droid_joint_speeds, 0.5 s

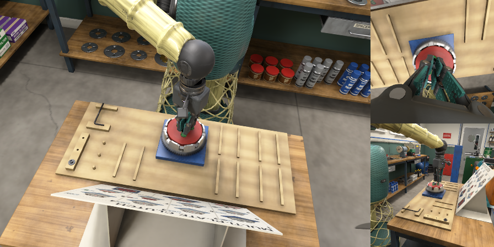R joints 131 20 62 101 -53 -75 -93, 674 42 132, 0 0 -100, -35 -94 1, 8. Torso joints 470. Camera 1171 104 752, -62 -8 -78, -23 97 8

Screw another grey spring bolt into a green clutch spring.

[-0.01, 0.00, -0.01, 0.01, -0.01, 0.02, 0.00, 1.00, 0.000]
